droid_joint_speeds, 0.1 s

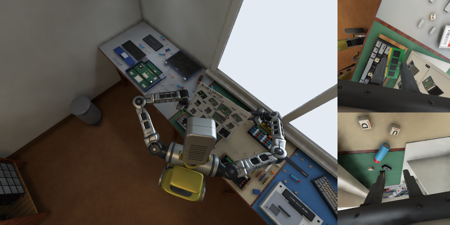R joints 97 58 -113 61 145 -70 93, 539 -348 85, 17 64 -75, -96 26 0, 40. L joints 113 41 -103 108 107 -87 139, 410 151 159, 0 0 -100, 96 -27 0, 29. Torso joints 294. Base. Camera -116 64 1268, 39 15 -91, 30 -95 -2

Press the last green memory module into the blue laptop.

[-0.25, -0.46, 0.27, -0.40, -0.19, 0.06, 0.16, 0.64, -0.01, 0.00, -0.01, 0.01, -0.01, 0.01, 0.01, 1.00, 0.007, 0.000, 0.000, 0.00]
